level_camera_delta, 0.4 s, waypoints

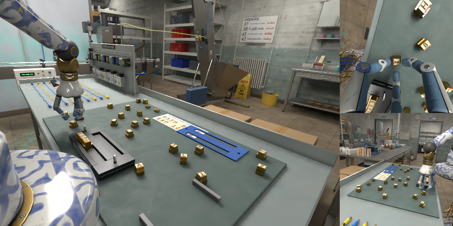R -377 284 675, -9 99 5, 82 4 57, 30, tips 0 -23 147, 19 11 146, -20 11 146. Base. Camera 346, 2 35 94, 100 -4 0

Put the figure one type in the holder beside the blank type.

R502518499500501500499t500501500i499499500m500500500 B500500500
